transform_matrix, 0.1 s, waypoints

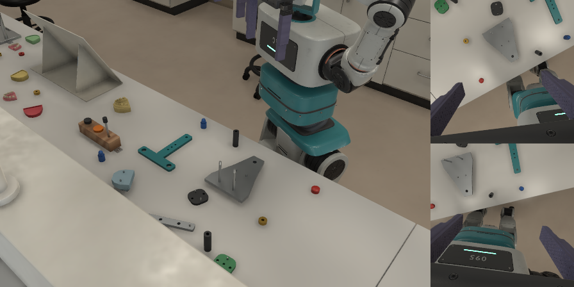R 303 -47 497, 0 0 -100, 0 -100 0, 128. L 325 185 477, 0 0 -100, 0 -100 0, 128. Base. Camera 914 1030 966, -37 -69 -62, -89 46 1
right matrix: 1.000 0.000 -0.003 0.303 0.000 -1.000 -0.001 -0.047 -0.003 0.001 -1.000 0.497; gripper: 0.128
left matrix: 1.000 0.002 -0.002 0.325 0.002 -1.000 -0.003 0.185 -0.002 0.003 -1.000 0.477; gripper: 0.128
base: 0.000 0.000 0.000

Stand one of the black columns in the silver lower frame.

right matrix: 1.000 0.000 0.000 0.301 0.000 -1.000 0.000 -0.048 0.000 0.000 -1.000 0.497
left matrix: 1.000 0.001 0.000 0.323 0.001 -1.000 -0.002 0.185 0.000 0.002 -1.000 0.478
base: 0.033 0.001 0.070
